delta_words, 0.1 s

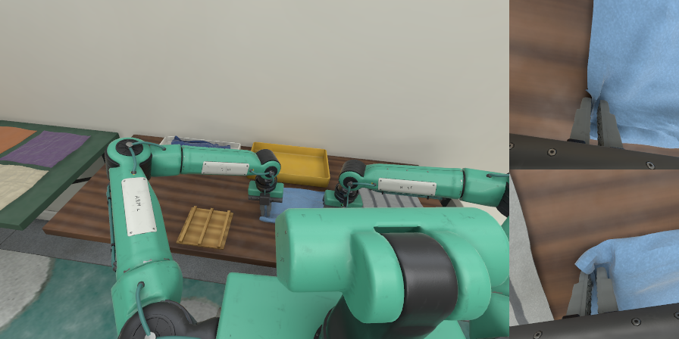R 294 685 593, -4 100 1, -99 -4 14, 8. L 63 685 631, 5 100 -1, 99 -5 -14, 9. Base. Camera 698, 2 62 78, 100 -4 0

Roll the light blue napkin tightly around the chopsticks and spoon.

R left 3 down 5 tipaway 0 close 5 L right 2 down 4 near 1 tipaway 0 close 5 B500500500
